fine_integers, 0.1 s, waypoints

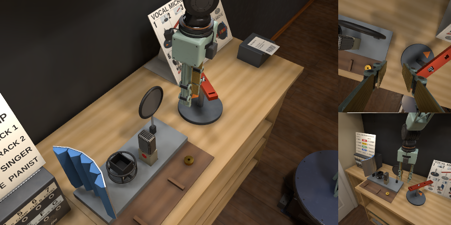R 775 295 1005, 1 0 -100, -21 -98 0, 48. Base. Camera 639 995 1711, 19 -64 -75, -96 -29 0
77471,29535,100475,31214,-3248,126,4825,0,0,0

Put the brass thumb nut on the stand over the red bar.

75580,35915,98860,31397,2177,112,4826,14,0,-1
